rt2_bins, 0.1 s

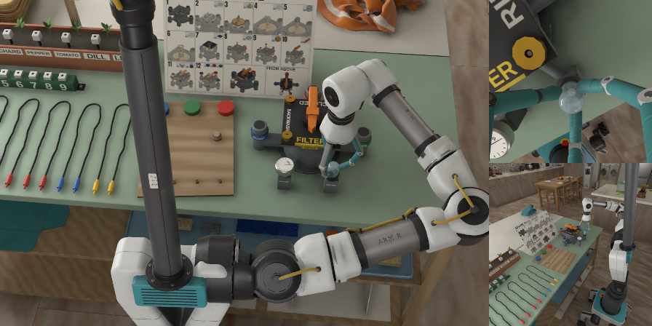R 452 -344 99, 0 0 -100, -91 -41 0, 22, tips 0 -16 198, 19 4 199, -10 13 198. Base. Camera -455 -190 1411, 57 4 -82, 4 -100 -2

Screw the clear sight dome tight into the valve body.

0 127 129 128 128 128 131 223 128 128 128 128 128 128 127 127 128 128 128 128
